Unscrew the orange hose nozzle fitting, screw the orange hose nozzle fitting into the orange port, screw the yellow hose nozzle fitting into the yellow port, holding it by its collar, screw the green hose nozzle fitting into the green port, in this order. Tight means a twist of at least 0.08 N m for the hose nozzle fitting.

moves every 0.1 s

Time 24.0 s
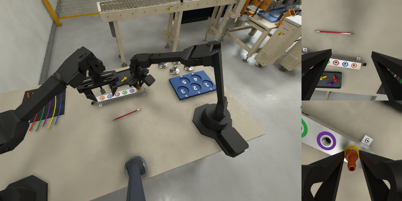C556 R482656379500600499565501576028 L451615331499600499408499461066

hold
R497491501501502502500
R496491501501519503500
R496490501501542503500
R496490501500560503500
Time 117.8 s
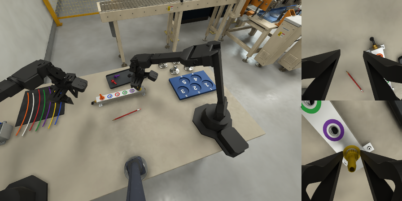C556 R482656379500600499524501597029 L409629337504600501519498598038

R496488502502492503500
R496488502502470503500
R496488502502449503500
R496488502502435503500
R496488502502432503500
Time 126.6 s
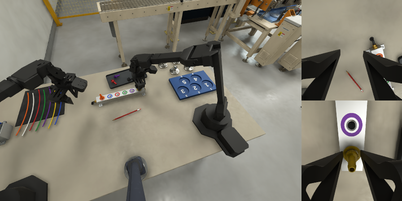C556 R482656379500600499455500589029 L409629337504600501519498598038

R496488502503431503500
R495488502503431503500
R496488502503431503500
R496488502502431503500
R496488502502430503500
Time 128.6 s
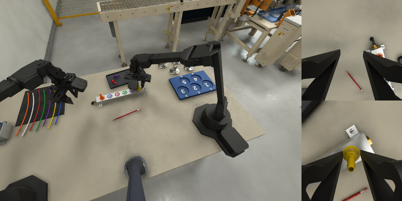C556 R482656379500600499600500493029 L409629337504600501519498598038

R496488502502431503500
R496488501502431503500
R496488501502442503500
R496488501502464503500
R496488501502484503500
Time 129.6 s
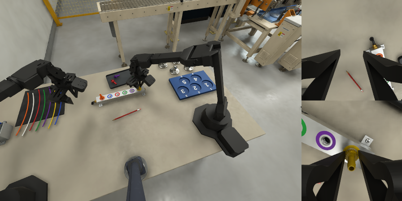C556 R482656379500600499564501577020 L409629337504600501519498598038

hold
R496488502501511503500
R496489502501532503500
R496489502501554503500
R496489502501565503500
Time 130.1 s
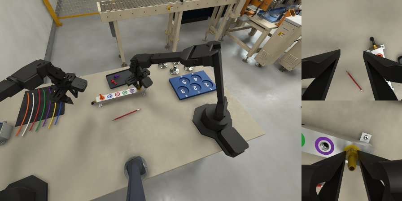C556 R482656379500600499584500554019 L409629337504600501519498598038

R496488502500569503500
R496488502500569503500
R496488502500569503500
R496488502500570503500
R497488502500570503500
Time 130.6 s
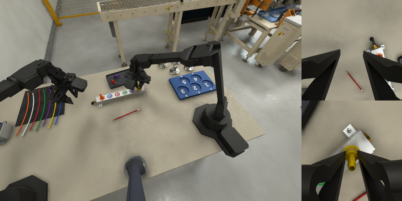C556 R482656379499600499590500456019 L409629337504600501519498598038

R497489502500570502500
R497489502500569502500
R497489502500569502500
R497489501500569502500
R497489501500570502500
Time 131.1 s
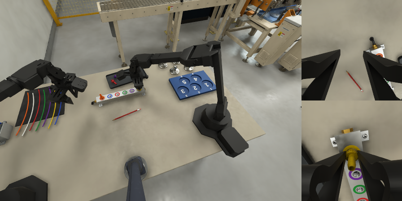C556 R482656379499600500507500400019 L409629337504600501519498598038

R497489501500569502500
R497489501500569502500
R497489501500569502500
R497489501500569502500
R497488501500569502500
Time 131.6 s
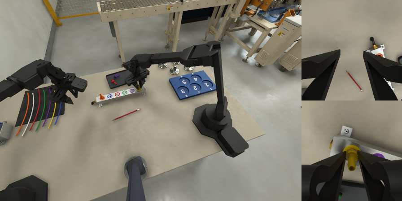C556 R482656379499600500417499444019 L409629337504600501519498598038

R497488500500569502500
R497488500500569503500
R497488500500569503500
R497488500500569503500
R496488500500569503500
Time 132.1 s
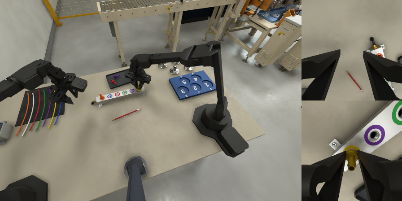C556 R482656380500600500410500544019 L409629337504600501519498598038

R496488500500569503500
R496488500500569503500
R496488501500569503500
R496488501500568503500
R496489501500558503500
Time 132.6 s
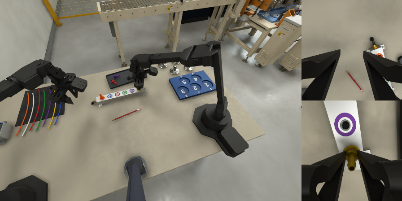C556 R482656379500600499492501600019 L409629337504600501519498598038

R496488502501537503500
hold
hold
R496488502501501503510
hold
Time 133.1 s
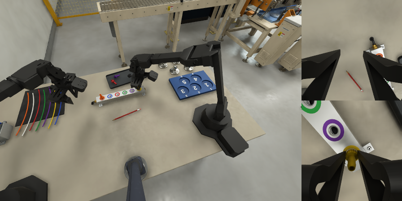C556 R482656379500600499524501597023 L409629337504600501519498598038

hold
hold
R496488502502498503500
R496488502502481503500
R496488502502460503500
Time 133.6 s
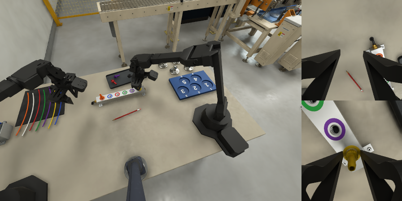C556 R482656379500600499513501599029 L409629337504600501519498598038

R496488502502443503500
R496488502502437503500
R496488502502436503500
R495488502502436503500
R495488502502435503500
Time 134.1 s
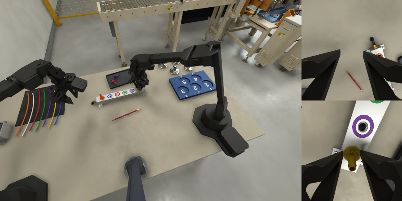C556 R482656379500600499427500569029 L409629337504600501519498598038

R495488502502435503500
R495488502502435503500
R495487502502436503500
R495487502503436503500
R495488502503436503500
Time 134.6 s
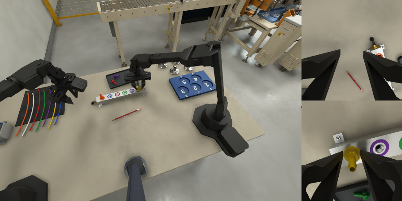C556 R482656379500600499402500478029 L409629337504600501519498598038

R495488502503435503500
R495487502502435503500
R495487502502435503500
R495487502502435503500
R495487502502435503500
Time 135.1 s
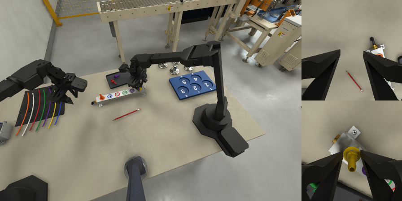C556 R483656379500600499464499407029 L409629337504600501519498598038

R495488502502436503500
R495487502502436503500
R495487502502436503500
R495487502502435503500
R494487502502435504500
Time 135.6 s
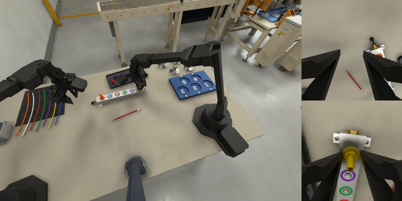C556 R483656379500600499557499418029 L409629337504600501519498598038

R494488502502435504500
R494488502503435504500
R495488503503436504500
R495488503503436503500
R496488502502435503500
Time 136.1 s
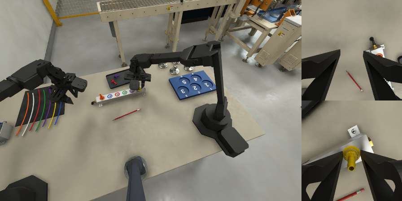C556 R482656379500600499600500491029 L409629337504600501519498598038

R496488502502438503500
R496488501502455503500
R496488502502476503500
hold
hold
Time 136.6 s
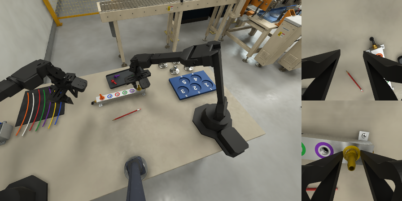C556 R482656379500600499588501548029 L409629337504600501519498598038

R496488502501500503471
hold
hold
hold
R496488502502501503500
R496488502501513503500
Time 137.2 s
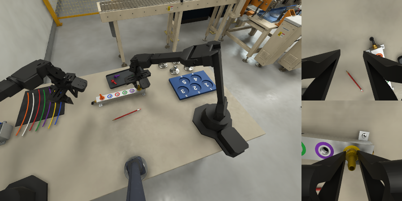C556 R482656379500600499588501548019 L409629337504600501519498598038

R496488502501528503500
R496488502501545503500
R496488502501557503500
R496488502500563503500
R496488502500565503500
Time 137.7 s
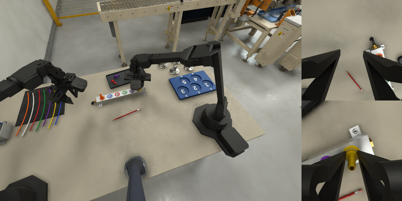C556 R482656379500600499599500486019 L409629337504600501519498598038

R496488502500566503500
R496488502500566503500
R496488502500564503500
R497488502500560502500
R497488502500553502500
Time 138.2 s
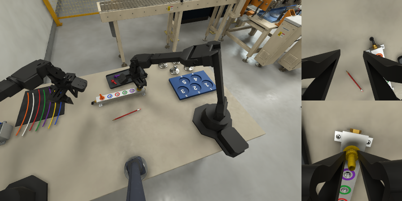C556 R482656379499600499546500411019 L409629337504600501519498598038

R497488502501547502500
R497488502501539502500
R497488502501533503500
R496488502501523503500
hold
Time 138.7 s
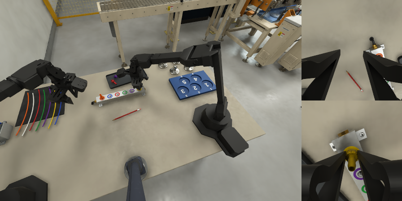C556 R482656379500600500494500400019 L409629337504600501519498598038

hold
R496488502501503503516
hold
hold
hold
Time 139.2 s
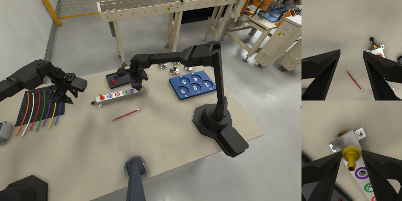C556 R482656379500600500489500401035 L409629337504600501519498598038

hold
R496484502501500503500
R496477503502499504500
R496465504502498505500
R495452507502496508500
R492445518500493516500
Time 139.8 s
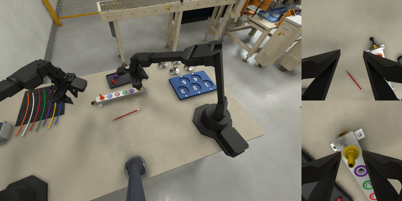C556 R483653379500600499492499400035 L409629337504600502519498598038

R490446531497490524500
R488456543496489532500
R485466550495490536500
R483475551496490538500
R483482548497490538500
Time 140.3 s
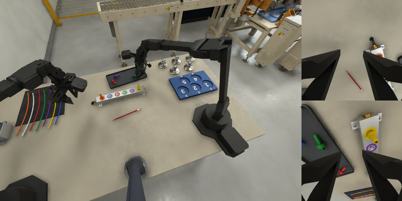C556 R479642392469595490510493401035 L409629337504600502519498598038

R483490547497490538500
R484495546497492537500
R485501541498494532500
R487507533499497526500
R490515520
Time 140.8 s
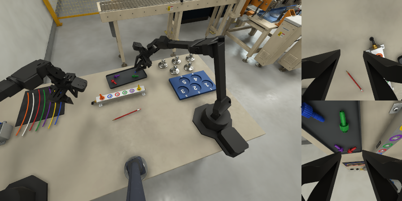C556 R474643410430568479529499404035 L409629337504600502519498598038

R492519509499500509500
R494517505
R496513503
R498507502
hold
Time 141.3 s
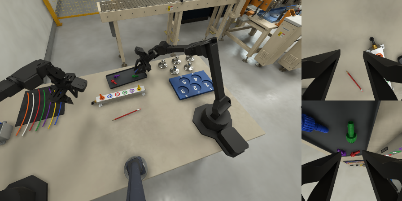C556 R473651412425563477529500404035 L409629337504600502519498598038

hold
hold
R497499501501501501497
R495502501
R493506499
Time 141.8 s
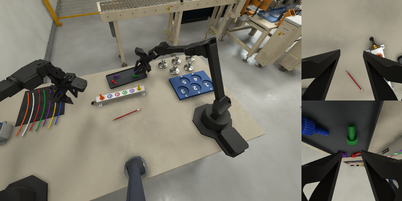C556 R473653413425563478528500404032 L409629337504600502519498598038

R491508497
R490509496
R491508497
R493507498
R495505499
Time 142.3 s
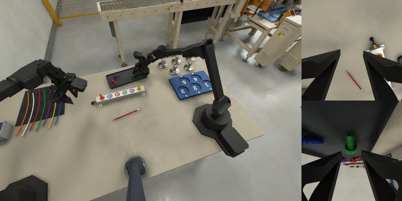C556 R470658411425563478529500404032 L409629337504600502519498598038

R497503500
R498502500
hold
hold
hold
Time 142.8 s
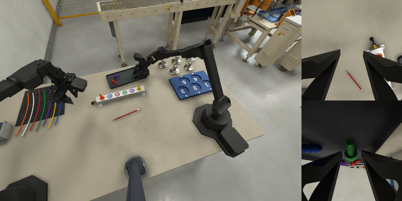C556 R470661411425563478528500404032 L409629337504600502519498598038

hold
R498496500500500501468
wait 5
R497492500501500501500
R497489501
R497485501502500502500
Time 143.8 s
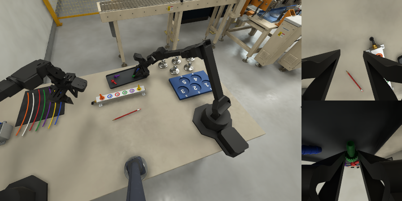C556 R470661411425563478528500404019 L409629337504600502519498598038

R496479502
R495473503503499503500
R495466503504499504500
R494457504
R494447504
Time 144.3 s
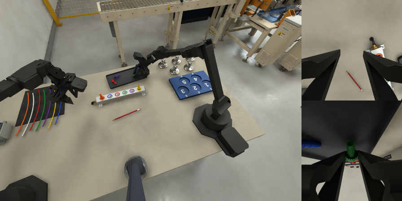C556 R470658411425563477528499404019 L409629337504600502519498598038

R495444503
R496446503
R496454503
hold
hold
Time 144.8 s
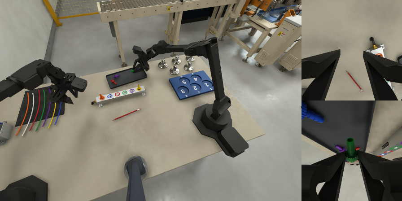C556 R470649411425563478529500404019 L409629337504600502519498598038

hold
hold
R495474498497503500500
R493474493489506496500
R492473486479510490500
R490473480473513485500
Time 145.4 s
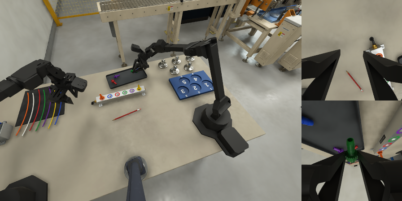C556 R469647408429565473518479404019 L409629337504600502519498598038

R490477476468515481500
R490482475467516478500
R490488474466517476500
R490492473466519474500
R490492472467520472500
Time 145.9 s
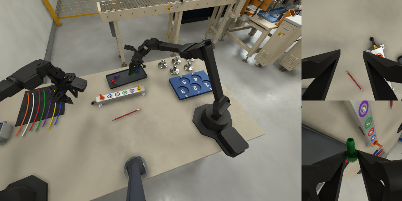C556 R466643397443569455476434428019 L409629337504600502519498598038

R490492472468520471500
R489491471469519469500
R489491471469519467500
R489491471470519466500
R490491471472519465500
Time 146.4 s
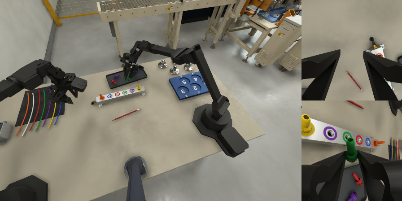C556 R463643385461567437426436478019 L409629337504600502519498598038

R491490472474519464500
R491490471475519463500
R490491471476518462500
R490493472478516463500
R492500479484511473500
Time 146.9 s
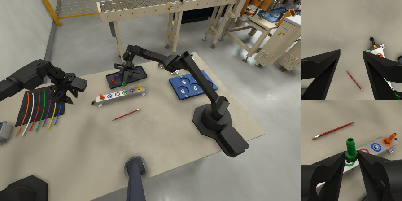C556 R460644374478560423403488519019 L409629337504600502519498598038

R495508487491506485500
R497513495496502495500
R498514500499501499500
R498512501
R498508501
